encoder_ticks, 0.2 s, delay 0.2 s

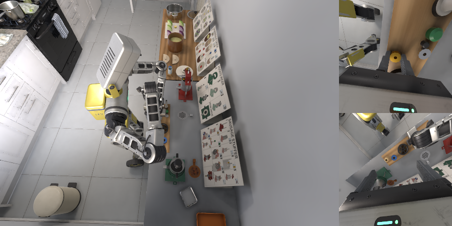R joints 121 40 -76 124 -50 103 -58, 260 -120 380, 0 1 -100, 50 87 1, 110. L joints 77 15 -109 113 69 -75 5, 291 7 23, 0 0 -100, 99 -14 0, 29. Torso joints 470. Base. Camera 278 -566 1161, 8 47 -88, 99 -11 3
3427,2504,1188,3458,1479,3215,1384,110,2927,2220,809,3335,2836,1197,2102,29,470,0,0,2048

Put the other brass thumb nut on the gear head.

3427,2504,1188,3458,1479,3215,1384,110,2948,2227,830,3356,2863,1177,2107,0,470,0,0,2048
